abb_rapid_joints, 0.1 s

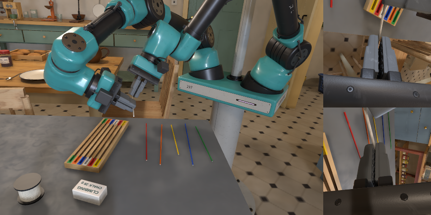R joints -7 70 43 30 103 -33, 703 -45 84, -61 62 -50, -35 36 86, 2. L joints -26 48 115 -111 26 -3, 641 -88 91, 55 -11 -83, 62 -62 49, 3. Camera 1113 354 339, -74 -53 -42, -60 80 5
T_ROB_R: MoveAbsJ [-7.4,70.5,43.4,29.7,103.0,-32.6], vmax, fine, tool0;
T_ROB_R: g_MoveTo 1.9;
T_ROB_L: MoveAbsJ [-26.0,48.1,114.6,-110.8,25.6,-3.1], vmax, fine, tool0;
T_ROB_L: g_MoveTo 3.4;

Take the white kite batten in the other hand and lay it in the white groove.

T_ROB_R: g_MoveTo 0.3;
T_ROB_L: g_MoveTo 12.9;
